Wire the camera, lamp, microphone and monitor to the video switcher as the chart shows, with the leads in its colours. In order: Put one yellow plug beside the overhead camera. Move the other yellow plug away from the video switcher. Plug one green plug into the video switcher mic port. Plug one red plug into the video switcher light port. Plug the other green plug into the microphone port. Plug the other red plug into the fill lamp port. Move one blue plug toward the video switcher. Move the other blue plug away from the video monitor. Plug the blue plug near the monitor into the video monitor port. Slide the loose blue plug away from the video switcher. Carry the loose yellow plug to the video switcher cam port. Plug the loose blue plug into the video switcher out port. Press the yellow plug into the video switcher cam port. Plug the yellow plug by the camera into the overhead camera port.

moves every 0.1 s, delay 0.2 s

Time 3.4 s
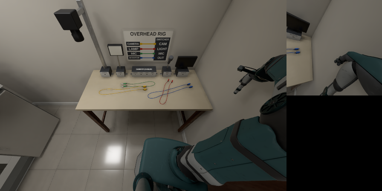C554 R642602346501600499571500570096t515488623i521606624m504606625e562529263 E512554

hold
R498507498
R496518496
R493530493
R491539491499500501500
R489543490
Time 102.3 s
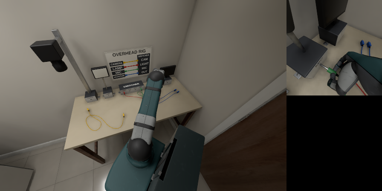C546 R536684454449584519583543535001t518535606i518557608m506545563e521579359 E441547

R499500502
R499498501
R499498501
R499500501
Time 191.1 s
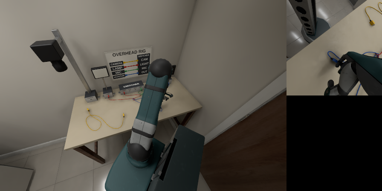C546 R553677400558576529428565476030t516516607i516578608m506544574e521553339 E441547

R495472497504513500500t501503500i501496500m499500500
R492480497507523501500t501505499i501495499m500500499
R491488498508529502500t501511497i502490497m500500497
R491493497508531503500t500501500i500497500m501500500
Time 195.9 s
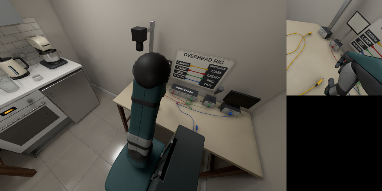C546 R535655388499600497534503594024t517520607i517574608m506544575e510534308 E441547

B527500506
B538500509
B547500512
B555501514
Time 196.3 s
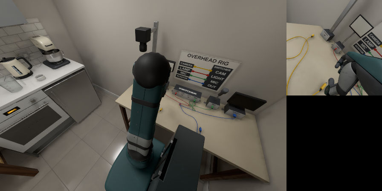C546 R535655388499600497535504594024t517520607i517574608m506544575e510534308 E441547

B561501516
B565501515
B567501516
B565501516
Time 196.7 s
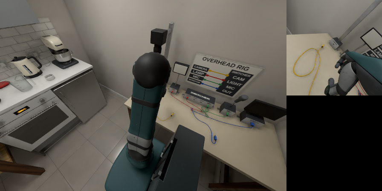C546 R536655388499600497535504594024t517520607i517574608m506544575e510534308 E441547

B562501515
B557501514
B550500512
B541500509
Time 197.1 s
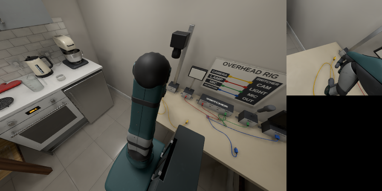C546 R536655388499600497535504594024t517520607i517574608m506544575e510534308 E441547

B531500509
B520500507
B508500501
B503500494
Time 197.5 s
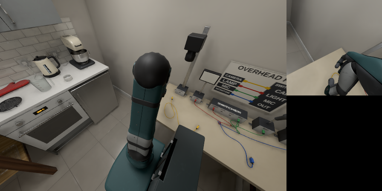C546 R536655388499600497535504594024t517520607i517574608m506544575e511534308 E441547

B503500485
B506500473
B508500462
R501500500 B511500453
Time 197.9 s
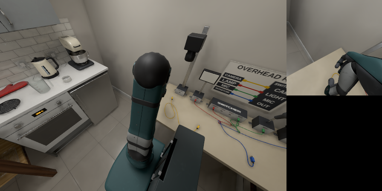C546 R536655388499600497535504594024t517520607i517574608m506544575e510534308 E441547

B513499445
B515499437
B516499431
B518499427
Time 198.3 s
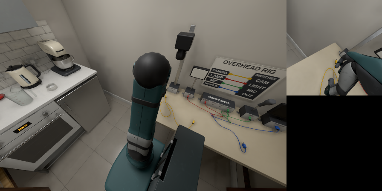C546 R536655388499600497535504594024t517520607i517574608m506544575e510534308 E441547

B519499423
R500500500 B519499420
B519498419
B519498420
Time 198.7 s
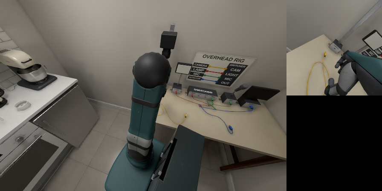C546 R536655388499600497535504594024t517520607i517574608m506544575e510534308 E441547

B518499424
B517499429
B516499433
B515499439
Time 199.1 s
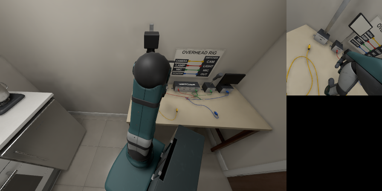C546 R536655388499600497535504594024t517520607i517574608m506544575e510534308 E441547

B513499447
B510499457
B508499467
R500500500 B506500477
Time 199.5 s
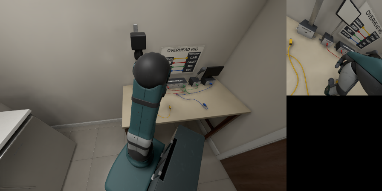C546 R536655388499600497535504594024t517520607i517574608m506544575e510534308 E441547

B503500488
R499500500
B500500498
B501500497
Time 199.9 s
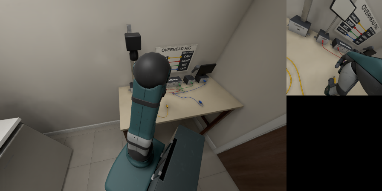C546 R536655388499600497535504594024t517520607i517574608m506544575e510534308 E441547

B501500495
B501500494
B502500492
B502500491
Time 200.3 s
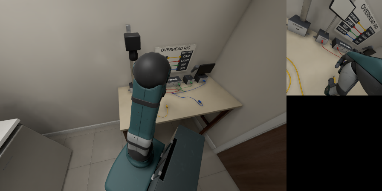C546 R536655388499600497535504594024t517520607i517574608m506544575e510534308 E441547

B502500490
B503500489
B503500487
B503500486
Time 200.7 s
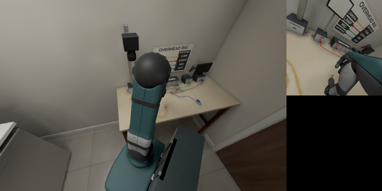C546 R535655388499600497535504594024t517520607i517574608m506544575e510534308 E441547

B504500485
B504500485
B504500484
B504500483
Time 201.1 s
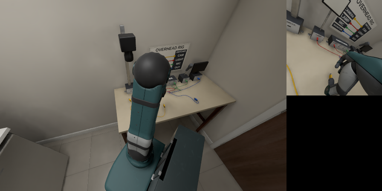C546 R536655388499600497535504594024t517520607i517574608m506544575e510534308 E441547

B504500483
B504500483
B504500482
B504500482
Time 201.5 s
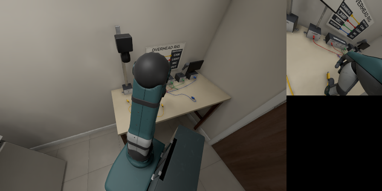C546 R536655388499600497535504594024t517520607i517574608m506544575e510534308 E441547

B504500482
B505500482
B505500483
B504500484
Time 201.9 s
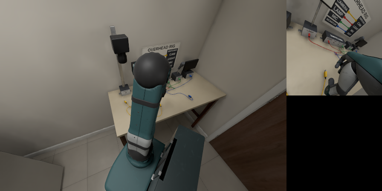C546 R536655388499600497535504594024t517520607i517574608m506544575e510534308 E441547

B503500484
B503500484
B504500485
B504500487
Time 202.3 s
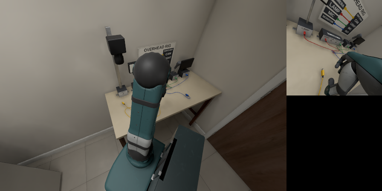C546 R536655388499600497535504594024t517520607i517574608m506544575e510534308 E441547

B503500488
B502500489
B502500490
B502500491
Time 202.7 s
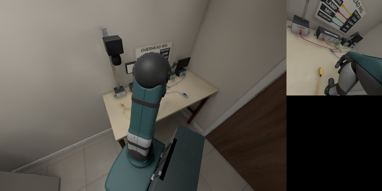C546 R536655388499600497535504594024t517520607i517574608m506544575e510534308 E441547

B502500492
B502500494
B501500496
hold
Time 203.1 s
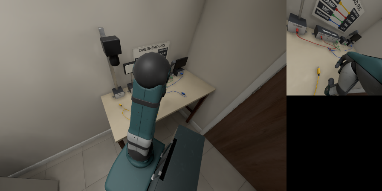C546 R536655388499600497535504594024t517520607i517574608m506544575e510534308 E441547

B500500499
hold
hold
hold
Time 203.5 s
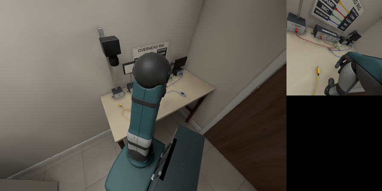C546 R536655388499600497535504594024t517520607i517574608m506544575e510534308 E441547

hold
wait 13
R500504502503504502500
R500508503505508504500
R500511504507511505500
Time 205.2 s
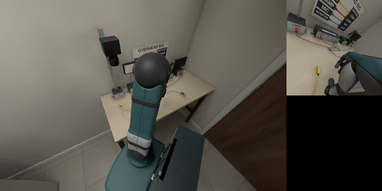C546 R536655389498600498537502593024t517520607i517574608m506544575e510534309 E441547

R500513505509512506500
R500514506510513507500
R500515506510513508500
R501515506511513508500
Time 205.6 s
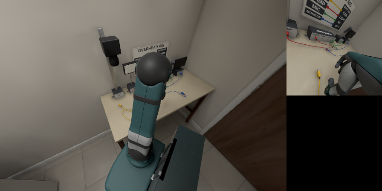C546 R535660391490599509550497587024t517520607i517574608m506544575e512536314 E441547

R501515506511513508500
R500515505511512508500
R500515506511511509500
R500515506511511509500
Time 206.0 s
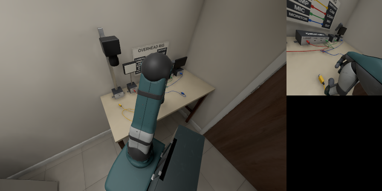C546 R535666394481594527566492574024t517520607i517574608m506544575e516541323 E441547

R500515505511511509500
R500515505511511510500
R500516506511510510500
R499516506512510510500
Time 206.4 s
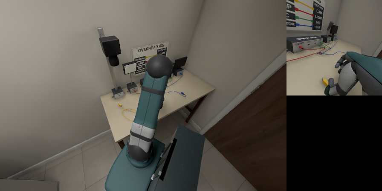C546 R535672398475585545579491561024t517520607i517574608m506544575e519548333 E441547

R499516506512509510500
R500515505511509510500
R500515505510508510500
R501515504508506508500
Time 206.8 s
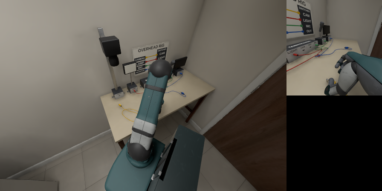C546 R534679401469570564589496546024t517520607i517574608m506544575e523558344 E441547

R502514503506504505500
R503514502
R504513502501501501500
R507508503500501500500
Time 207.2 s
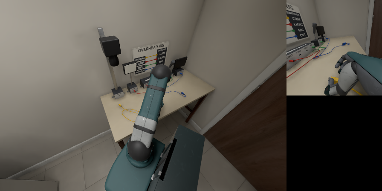C546 R534685403468562572591500540024t517520607i517574608m506544575e525567351 E441547

R509502502500502500500
R510499502
R510498503500502500500
R509500503
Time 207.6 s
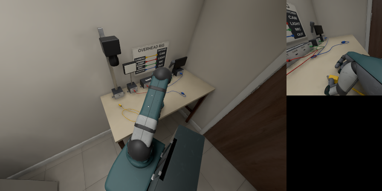C546 R537687404470561573592500538024t517520607i517574608m506544575e527569352 E441547

R509501503500501500500
R509503503500501500500
R508504502500501500500
R505504501
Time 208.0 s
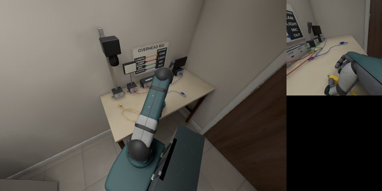C546 R541687406471561574593500536024t517520607i517574608m506544575e529570351 E441547

hold
R500500500500500500500
hold
hold
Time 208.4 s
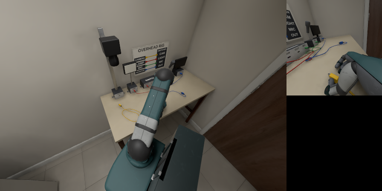C546 R543689406472561574594500535024t517520607i517574608m506544575e530571352 E441547

R501494500
R503490499
R505493499500501500500
R507497500500501500500
R506501501500501500500
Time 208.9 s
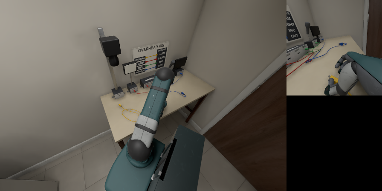C546 R544686406473561574594500534024t517520607i517574608m506544575e530568350 E441547

hold
R500502499
R499501500
R497500500
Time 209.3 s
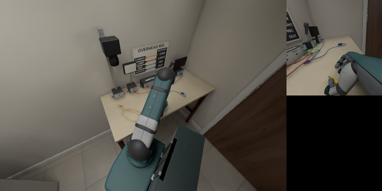C546 R545687406473562574594500534024t517520607i517574608m506544575e530569350 E441547

R495500500500499500500
R494500500
R494501500500499500500
R493502500500499500500
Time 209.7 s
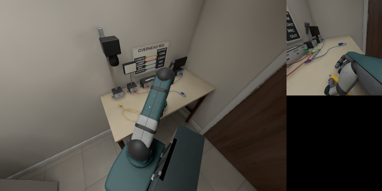C546 R544687406473561574594500535024t517520606i517574608m506544575e530569350 E441547

R493502500500498500500
R493502500
R493502499500498500500
R492501499
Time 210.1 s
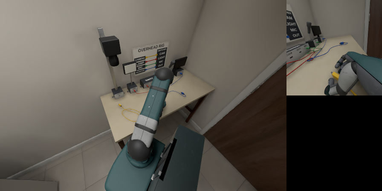C546 R541687406471561573593500537024t517520606i517574608m506544575e528570351 E441547

R492500500500498500500
hold
hold
hold
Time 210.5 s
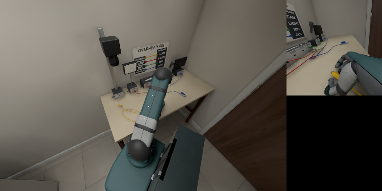C546 R538688406470562573592500539024t517520606i517574608m506544575e527570352 E441547

R501497502
R504494503500501500500
R507493502
R509494501500502500500
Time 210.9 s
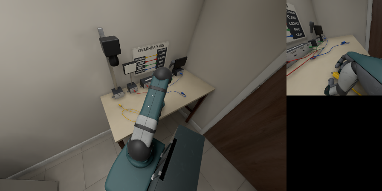C546 R539686406470562573592500538024t517520606i517574608m506544575e527569351 E441547

R510497500500502500500
R510499499500502500500
R507501499
R503503500
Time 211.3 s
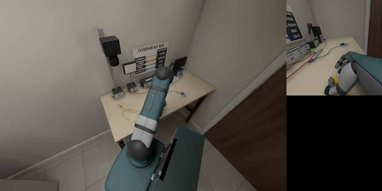C546 R543685407472562574593500536024t517520606i517574608m506544575e529567349 E441547

R500505500
R499505499
R499504500
R499504500
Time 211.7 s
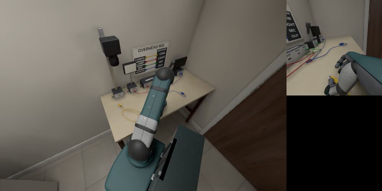C546 R543687407472562574594500535024t517520606i517574608m506544575e529569350 E441547

R498504500
R499504500
R499503500
hold
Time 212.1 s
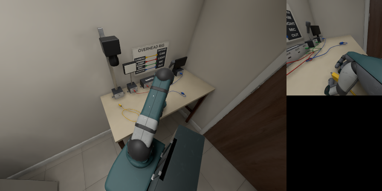C546 R543688407472562574593500536024t517520606i517574608m506544575e529571351 E441547

R499496500
R497493500500499500500
R494494500
R491497500500498500500
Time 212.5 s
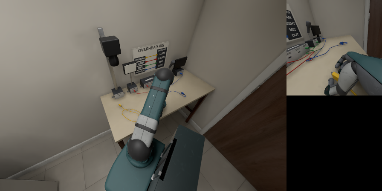C546 R542687407472562574593500536024t517520606i517574608m506544575e529569351 E441547

R488500501500497500500
R488502501500497500500
R492502501
hold
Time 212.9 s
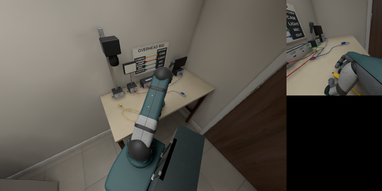C546 R538687407469562572592500539024t517520606i517574608m506544575e527569352 E441547

hold
hold
R498501500
R496501500500499500500
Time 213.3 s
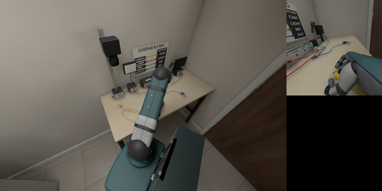C546 R537687407469562572592500540024t517520606i517574608m506544575e526569352 E441547

R495501500
R496502500500499500500
R497503500
R498502500
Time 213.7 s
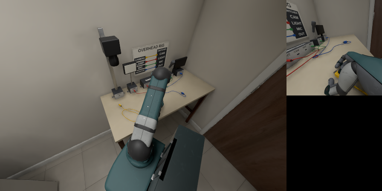C546 R535688407468562572591500541024t517520606i517574608m506544575e526570352 E441547

hold
R499501500
hold
hold
hold
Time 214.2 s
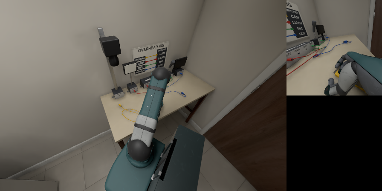C546 R535688407468562572591500541024t517520606i517574608m506544574e525570353 E441547

hold
R499499500
Rm500499500
R500498500
hold
Rm500501500
Rm500501500
